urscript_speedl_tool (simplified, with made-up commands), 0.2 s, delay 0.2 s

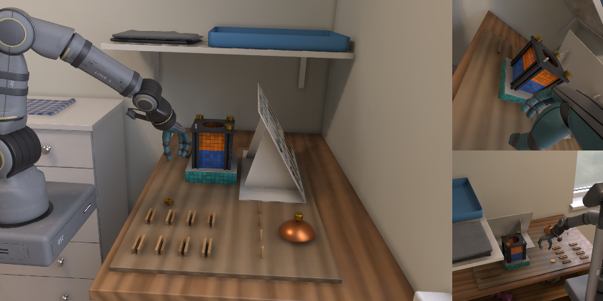R -128 405 1073, 0 100 0, 63 0 78, 35, tips 13 15 104, 20 63 105, 6 63 105. Base. Camera 1344, 1 34 94, 100 -3 0

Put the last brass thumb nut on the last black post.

speedl(in_tool([0.001, -0.089, 0.146, -0.03, -0.01, -1.23]), a=5)
rq_move(143)
set_thumb([0.000, 0.000, 0.000])
set_index([0.000, 0.000, 0.000])
set_middle([0.000, 0.000, 0.000])
set_base([0.000, 0.000, 0.00])
